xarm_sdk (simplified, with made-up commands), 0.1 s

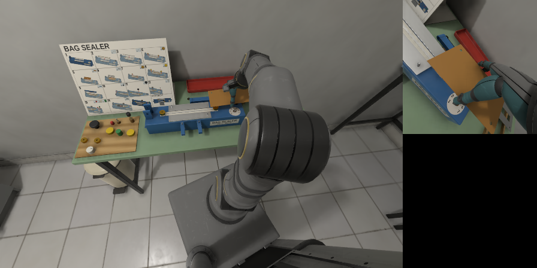R 371 -179 910, -18 1 -98, 96 -21 -18, 81, tips 19 18 108, 22 118 84, 3 113 89. Base. Head -25 57. Camera 3 129 1374, 49 -23 -84, -42 -91 0
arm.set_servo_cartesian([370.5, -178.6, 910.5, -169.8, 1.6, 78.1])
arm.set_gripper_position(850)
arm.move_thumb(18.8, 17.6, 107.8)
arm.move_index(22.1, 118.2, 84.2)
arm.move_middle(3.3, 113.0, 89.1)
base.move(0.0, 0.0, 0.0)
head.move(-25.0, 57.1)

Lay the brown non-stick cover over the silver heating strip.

arm.set_servo_cartesian([385.5, -116.1, 907.8, -169.3, 1.4, 78.5])
arm.set_gripper_position(747)
arm.move_thumb(18.5, 23.6, 107.6)
arm.move_index(22.2, 117.4, 84.7)
arm.move_middle(3.8, 109.5, 91.0)
